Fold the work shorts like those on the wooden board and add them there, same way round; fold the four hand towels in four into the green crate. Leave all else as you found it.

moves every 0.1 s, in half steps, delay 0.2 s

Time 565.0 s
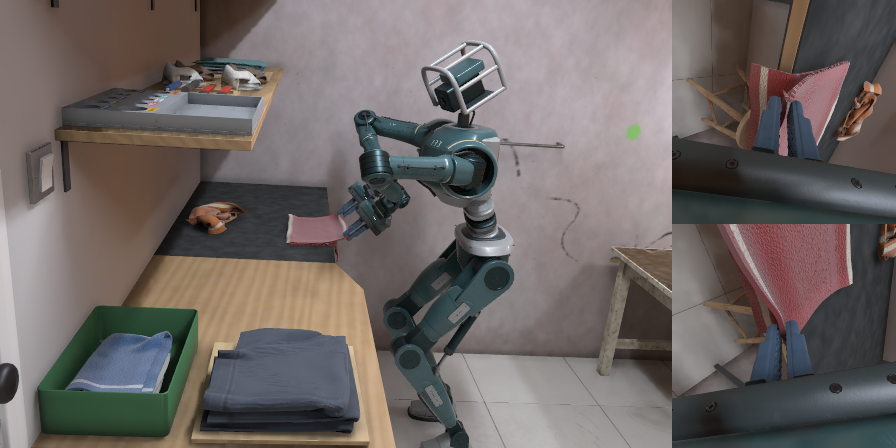C517 R513666809426567497433426497005e535591872 L519666750426567497433426498009e535593691

hold
hold
R500500500500500500497
hold
R500500500500500500503
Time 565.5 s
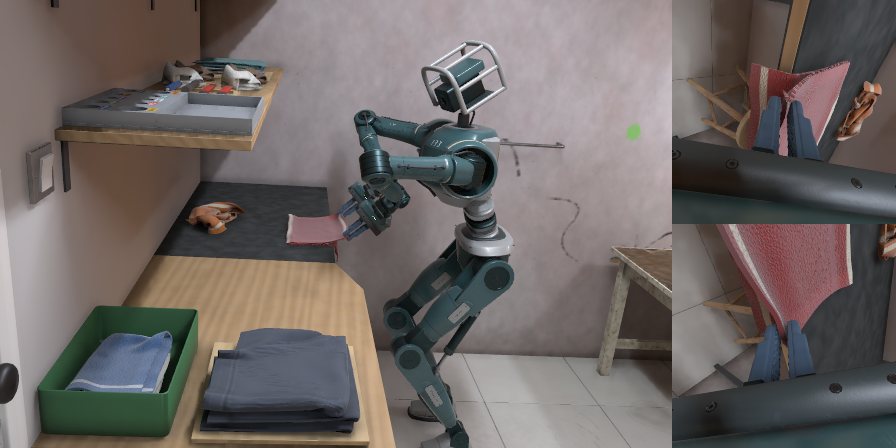C517 R513666809426567497433426497010e535591872 L519666750426567497433426498009e535593691

hold
hold
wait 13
R500500500500500500509 L500500500500500500508
R502500501
hold
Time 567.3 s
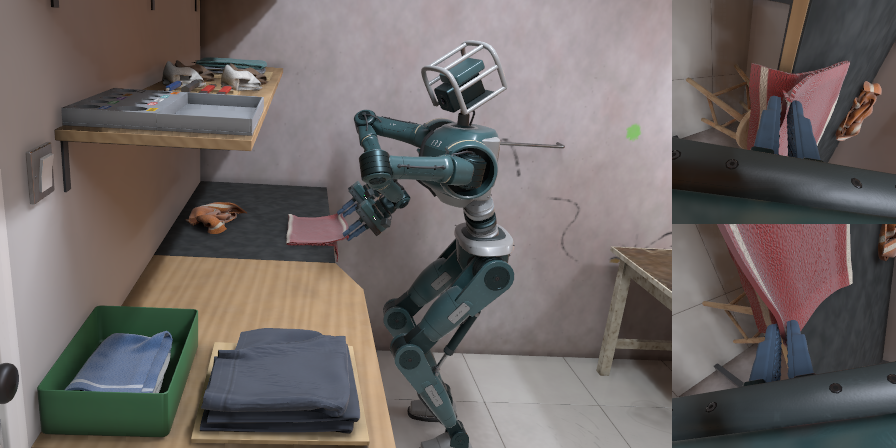C517 R513666809426567497433426497008e535591872 L519666750426567497433426498009e535593691

hold
R501502498500500500509 L500502500500500500509
hold
hold
R500500500
